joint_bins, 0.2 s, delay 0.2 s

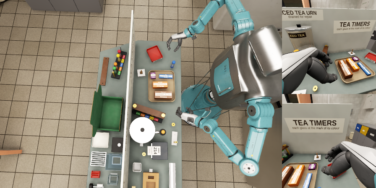R joints -11 78 -13 137 21 -41 110, 404 -266 239, 27 58 -76, 91 -42 0, 26, tips 15 26 124, 24 67 126, 7 67 126. L joints 14 69 -40 137 30 -40 86, 369 163 219, 4 -64 -77, -100 -5 0, 37, tips 15 -20 125, 24 -73 126, 6 -73 125. Torso joints 409. Base. Camera 664 370 1504, -2 -25 -97, -100 6 0

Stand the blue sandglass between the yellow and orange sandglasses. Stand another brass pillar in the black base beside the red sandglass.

123 120 127 128 117 125 129 100 128 122 128 128 134 128 128 135 128 127 131 129 128 127 124 129 83 128 122 127 128 130 128 128 129 128 128 128 128 128
